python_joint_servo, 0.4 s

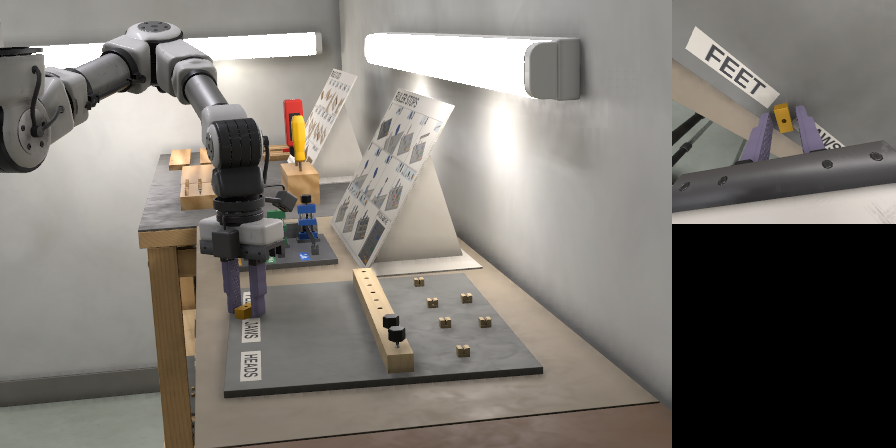R joints -62 105 102 141 90 71 -128, 546 -33 25, 0 0 -100, 77 -64 0, 30. Torso joints 620. Base. Camera 511 -1314 404, 12 97 -21, 99 -14 -5
arm.servo_j([-1.077, 1.826, 1.781, 2.454, 1.567, 1.241, -2.229])
arm.gripper.move(0.030)
torso.move(0.620)
base.move(0.000, 0.000, 0.000)

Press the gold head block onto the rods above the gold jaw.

arm.servo_j([-1.076, 1.825, 1.783, 2.454, 1.570, 1.240, -2.231])
arm.gripper.move(0.000)
